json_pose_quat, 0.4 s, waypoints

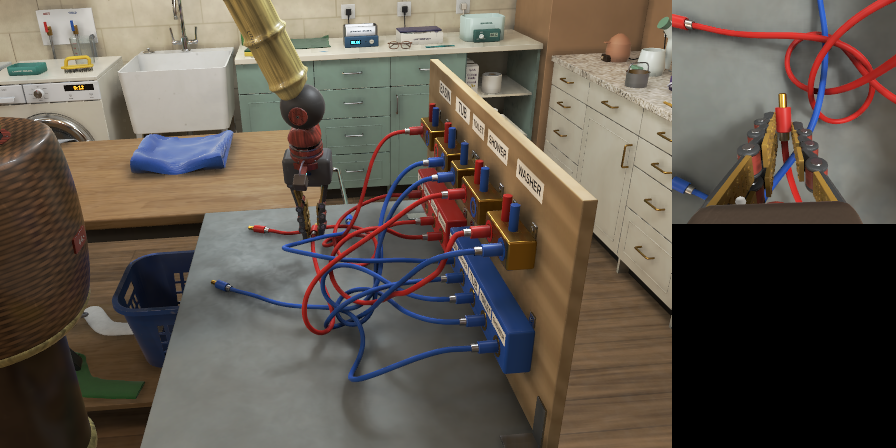R 616 167 93, 3 19 -98, 99 -17 0, 16. Base. Camera 593 -995 664, 5 90 -44, 100 -8 -4
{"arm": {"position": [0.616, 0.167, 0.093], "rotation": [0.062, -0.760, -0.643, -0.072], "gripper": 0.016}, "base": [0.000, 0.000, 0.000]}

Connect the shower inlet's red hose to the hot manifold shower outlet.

{"arm": {"position": [0.646, 0.167, 0.146], "rotation": [0.043, -0.918, -0.387, -0.076], "gripper": 0.000}}
